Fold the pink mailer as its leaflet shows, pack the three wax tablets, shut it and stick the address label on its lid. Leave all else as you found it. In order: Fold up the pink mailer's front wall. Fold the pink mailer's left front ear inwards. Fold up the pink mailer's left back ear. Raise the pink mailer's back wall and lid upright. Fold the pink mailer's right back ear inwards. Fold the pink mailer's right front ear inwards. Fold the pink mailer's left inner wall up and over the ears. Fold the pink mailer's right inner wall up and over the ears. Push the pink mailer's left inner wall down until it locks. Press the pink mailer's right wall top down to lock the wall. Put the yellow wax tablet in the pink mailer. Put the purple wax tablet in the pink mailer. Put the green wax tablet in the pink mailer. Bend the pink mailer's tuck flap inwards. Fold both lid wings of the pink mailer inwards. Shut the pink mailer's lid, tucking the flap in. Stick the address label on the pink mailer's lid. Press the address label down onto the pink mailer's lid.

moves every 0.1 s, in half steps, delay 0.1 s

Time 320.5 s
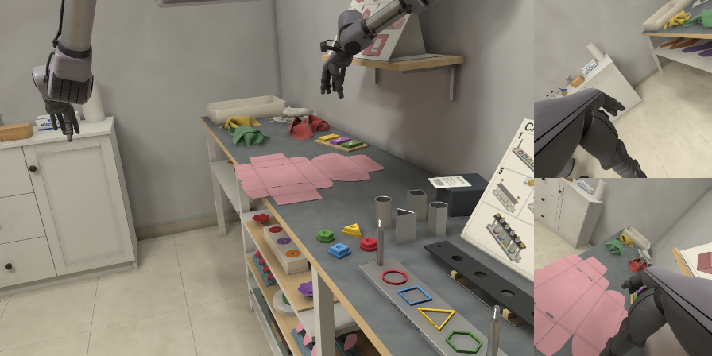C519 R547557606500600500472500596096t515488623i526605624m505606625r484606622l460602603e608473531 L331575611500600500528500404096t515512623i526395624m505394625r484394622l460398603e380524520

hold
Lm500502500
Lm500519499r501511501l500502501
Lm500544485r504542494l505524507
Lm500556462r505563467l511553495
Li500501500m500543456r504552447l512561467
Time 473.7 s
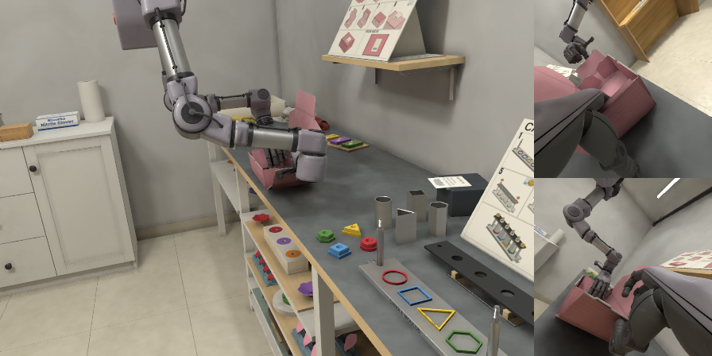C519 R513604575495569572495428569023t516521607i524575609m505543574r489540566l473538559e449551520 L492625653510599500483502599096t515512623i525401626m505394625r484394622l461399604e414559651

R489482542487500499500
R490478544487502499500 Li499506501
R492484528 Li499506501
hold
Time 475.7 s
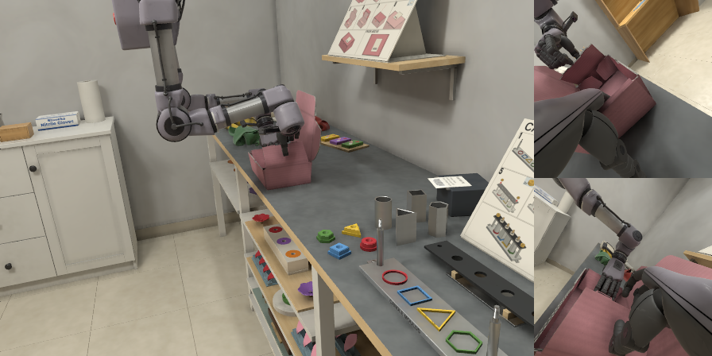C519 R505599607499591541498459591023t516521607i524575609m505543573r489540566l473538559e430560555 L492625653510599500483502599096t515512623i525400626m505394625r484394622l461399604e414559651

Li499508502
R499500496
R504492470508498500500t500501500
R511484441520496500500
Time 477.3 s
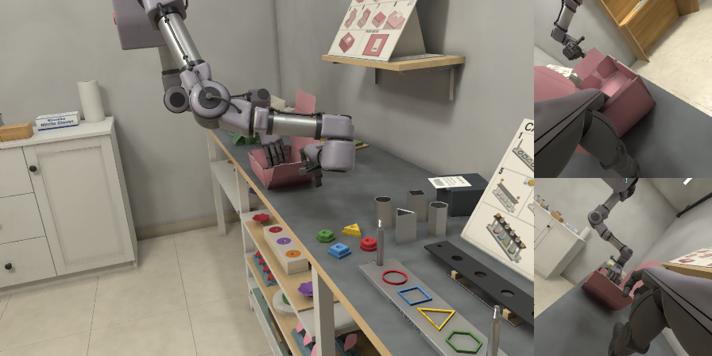C519 R523605547491583555480444581027t516517608i524575609m505544574r489540566l473538559e465543514 L492625653511599500483502599096t515512623i525401626m505394625r484393622l461399604e414559651

R497506500494500500500
R499502501
hold
Ri500500501
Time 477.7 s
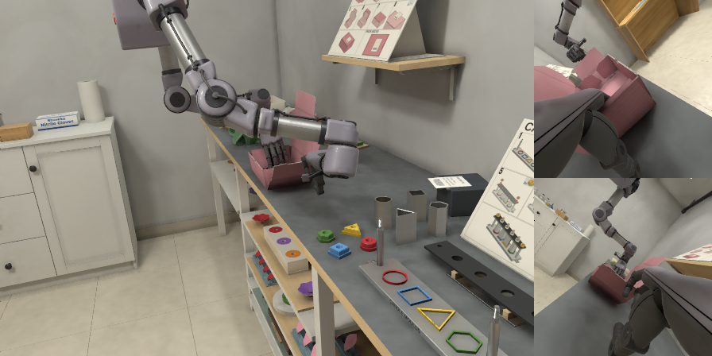C519 R523608546491585552479447582027t516517608i524575609m505544574r489540566l473538559e466543515 L492625653510599500483502599096t515512623i525400626m505394625r484394622l461399604e414559651

Rt500498504i500503506m500500504r500500501
Rt500491511i501513513m500503520r500498513l501498505
Rt499481515i502523514m500525542r500511539l500500526
Rt500474510i502522509m500548544r497547554l496525546
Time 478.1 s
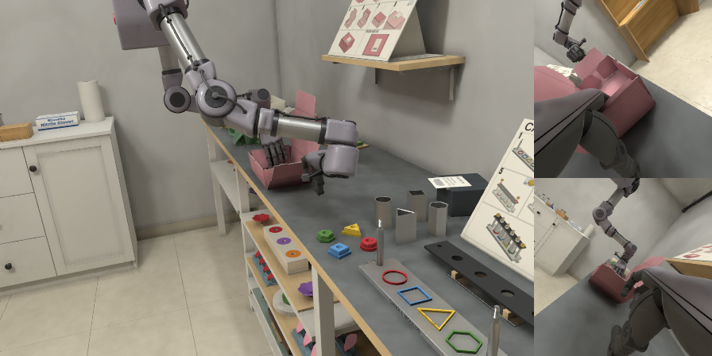C519 R523608546491585552479447582037t515512616i524584620m505544587r489538573l473536562e466543515 L492625653510599500483502599096t515512623i525400626m505394625r484393622l461399604e414559651

Rt500480504i502516502m500558529r495564541l489555541
Rm500541510r496549518l488559519 Li499507501
Rt500497500r497528500
Rt500498500i500501500m500507500r499511498l496519494 Li499508502
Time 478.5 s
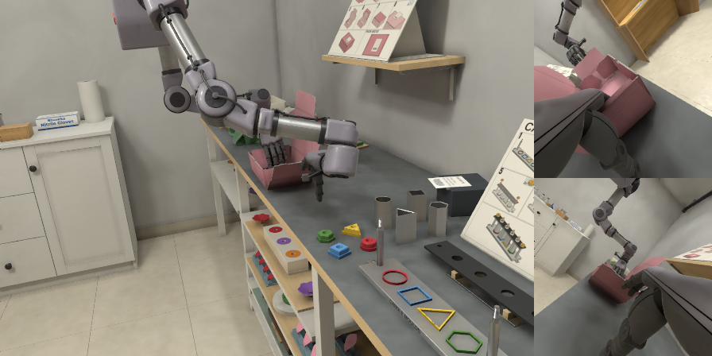C519 R523608546491585552479447582096t515489623i526605624m505604625r485599623l462593607e466543515 L492625653510599500483502599096t515512623i525400626m505394625r484394622l461399604e414559651

Li499508502
Li499509502
Rr500501500
R499500501t500507502i500497501m500497500r500496500l500498501
R497502508504502499500t500511501i499494501m500493500r501493500l501496502
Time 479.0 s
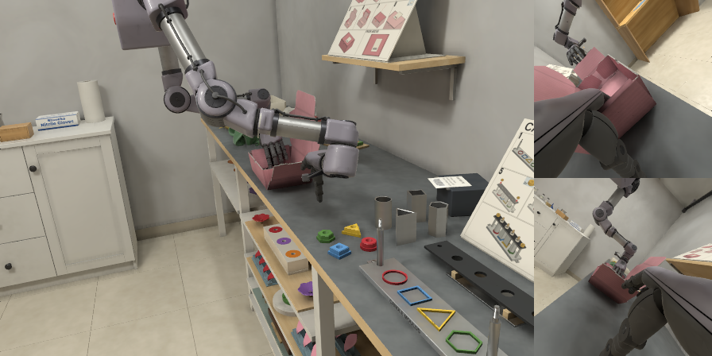C519 R523608546491585552479447582096t515488623i526606624m505607625r484606621l460602603e466543515 L492625653510599500483502599096t515512623i525401626m505394625r484394622l461399604e414559651

R496504516507502499500t500514501i499491501m500490500r501490500l501493503 Li499508501
R494504517507502499500t500512500i499490500m500489500r501489500l501493503
R494504517506502497500t500510500i499490500m500489500r501489500
R493504516506502497500t500505500i499490500m500489500r501489500l501495502 Li499510503
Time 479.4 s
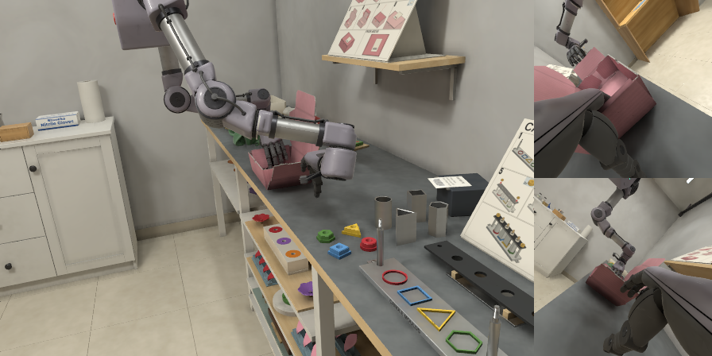C519 R522609549492583556480444580076t515503624i525594626m505595625r485594622l462594607e466544516 L492625653510599500483502599096t515512623i525400626m505394625r484394622l461399604e414559651

R493504518507502499500t500506500i499490500m500490500r500495500l501494502 Li499511503
R494504517507504499500t500509500i500498500m500499500r500497500l502493502 Li499509502
R494504517506504497500t500501500i500501500m500499500r500499500 Li499507501
R494504517506502497500t500501500i500499500m500498500r500497500l501495501 Li500504500
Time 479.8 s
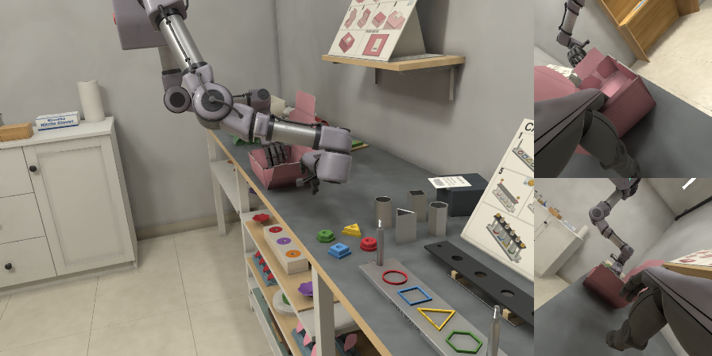C519 R521609553495580560481441578059t515512625i524586626m505586625r486586621l464587609e464545517 L492625652510599500483502599096t515512623i525403627m505394625r484394622l461399604e414559651

R494508520506502497500t500505500i500495500 Li500501500
R494512523t500499500i500500499m500499500r500499500l500499500 Li500499500
R492514528t500499500i500499500m500499500r500499500l500499500 Li500498499
R491514534 Li500497499
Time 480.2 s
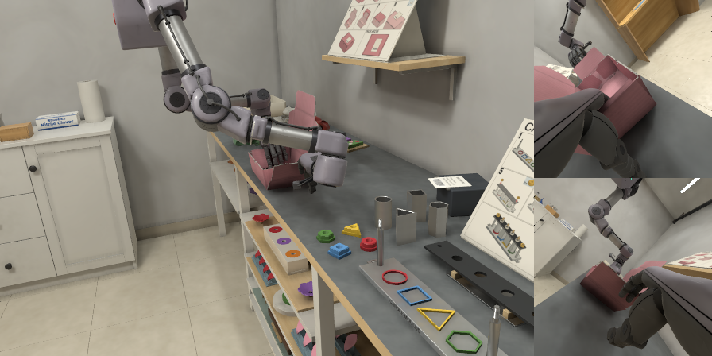C519 R520611558497578562481439577057t515512625i524585625m505584625r486584622l464584610e462547519 L492625653511599500483501599096t515512623i525401626m505393625r484394622l461399604e413559651

R491510534i500498500 Li500497499
R492504531 Li500496498
R490496530506502500500 Li501495498
R489484534517508494500 Li501494498
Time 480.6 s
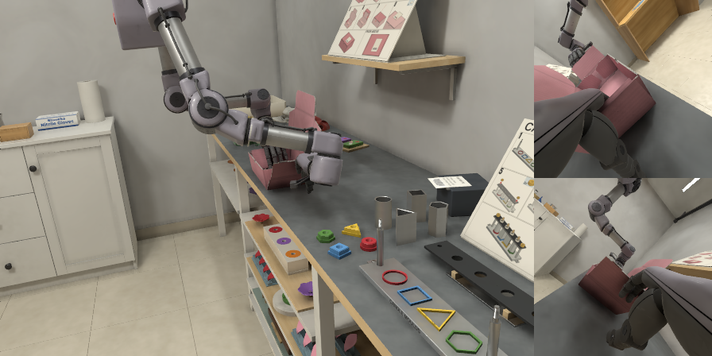C519 R518613565497578562481438576057t515511625i524583625m505583626r486583622l464583610e460549521 L492625653511599501483501599096t515512623i525400626m505393625r484394622l461399604e413559651

R484474538524512490500 Li501493498
R483476540527516490500 Li501493498m500502501
R486480537527516490500 Li501493497
R486486537523516489500
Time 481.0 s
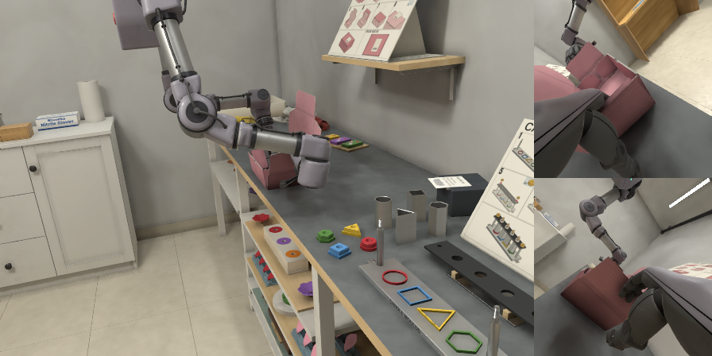C519 R516608573508567574484427567057t515511625i524583625m505583626r486583622l464583610e452551521 L492625653511599501483501599096t515512623i526394624m505392624r484394622l461399604e413559651

R484488538518516490500 Lm500503501
R483492540516518490500
R483496545517522489500 Lm500503502
R480502557518524484500
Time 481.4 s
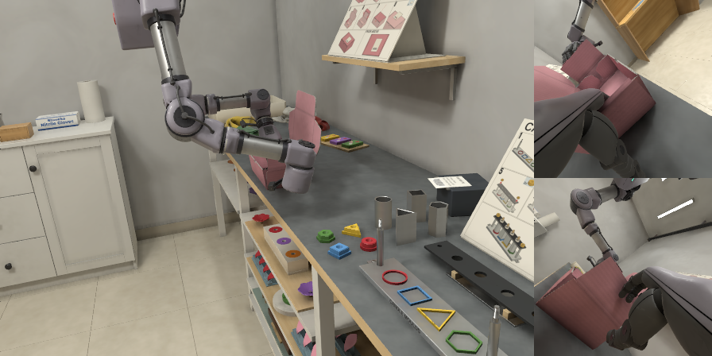C519 R513605581522555580486420559057t515511625i524582625m505583625r486583622l464583610e444553521 L492625653511599500483501599096t515512623i526394624m505393624r484394622l461399604e413559651

R480504554516522487500i500501501
R489504528508512494500i500502501
hold
Ri500502500
